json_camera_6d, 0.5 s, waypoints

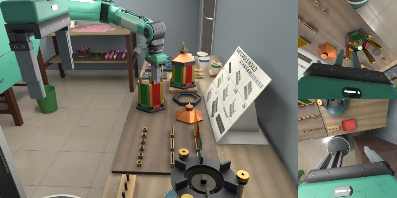R -159 -40 402, 3 89 45, -7 45 -89, 110. L 32 -88 1058, 4 89 45, -43 -39 81, 24. Base. Camera 575, -3 -89 -45
{"right": {"position": [-0.159, -0.040, 0.402], "rotation": [0.997, 0.003, -0.079, -0.071, 0.455, -0.888], "gripper": 0.110}, "left": {"position": [0.032, -0.088, 1.058], "rotation": [-0.900, 0.230, -0.370, -0.433, -0.388, 0.814], "gripper": 0.024}, "base": [0.000, 0.000, 0.000]}

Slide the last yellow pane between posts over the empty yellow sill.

{"right": {"position": [-0.158, -0.039, 0.401], "rotation": [0.997, 0.003, -0.079, -0.071, 0.455, -0.888], "gripper": 0.110}, "left": {"position": [0.108, -0.054, 0.955], "rotation": [-0.540, 0.396, -0.742, -0.840, -0.208, 0.501], "gripper": 0.024}, "base": [0.000, 0.000, 0.000]}
